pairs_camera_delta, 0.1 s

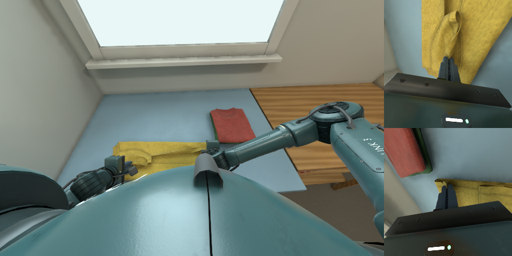R 81 105 603, 0 0 100, -1 100 0, 3. L -274 157 552, 1 0 100, -2 100 0, 2. Base. Head 5 52. Camera 565, 0 -62 -79

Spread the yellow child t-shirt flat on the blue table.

R: position x=+0 y=+0 z=+0 grip=-2 | L: position x=+0 y=+0 z=+0 rotation rx=+0.3 ry=+0.2 rz=-0.2 grip=-1 | base forward=+0 left=+0 turn_left=+0.0
